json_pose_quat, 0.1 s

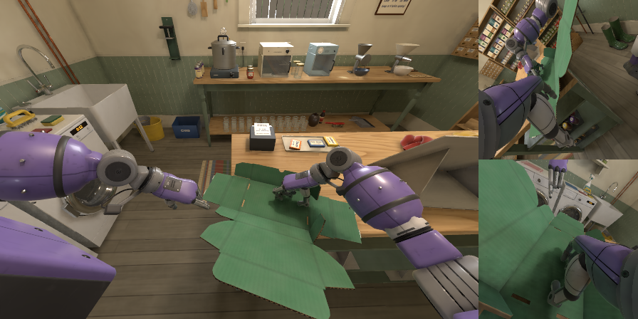R 490 -27 892, -14 -2 -99, -2 100 -2, 29, tips 16 17 107, 16 78 107, 6 43 74, -10 40 66. L 332 259 947, 20 3 -98, -32 95 -3, 60, tips 15 4 124, 15 -98 126, 6 -44 74, -10 -40 66. Base. Head 20 42. Camera 137 29 1379, 69 26 -67, 35 -94 0
{"right": {"position": [0.490, -0.027, 0.892], "rotation": [0.070, 0.010, -0.997, 0.011], "gripper": 0.029, "thumb": [0.016, 0.017, 0.107], "index": [0.016, 0.078, 0.107], "middle": [0.006, 0.043, 0.074], "ring": [-0.010, 0.040, 0.066]}, "left": {"position": [0.332, 0.259, 0.947], "rotation": [0.101, -0.162, 0.982, 0.001], "gripper": 0.060, "thumb": [0.015, 0.004, 0.124], "index": [0.015, -0.098, 0.126], "middle": [0.006, -0.044, 0.074], "ring": [-0.010, -0.040, 0.066]}, "base": [0.000, 0.000, 0.000], "head": [0.356, 0.738]}

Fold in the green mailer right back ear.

{"right": {"position": [0.491, -0.027, 0.878], "rotation": [0.067, 0.008, -0.998, 0.010], "thumb": [0.016, 0.016, 0.107], "middle": [0.006, 0.043, 0.075]}, "left": {"position": [0.330, 0.261, 0.922], "rotation": [0.105, -0.164, 0.981, -0.001], "thumb": [0.016, 0.004, 0.125], "middle": [0.006, -0.044, 0.075], "ring": [-0.010, -0.040, 0.067]}, "head": [0.357, 0.737]}
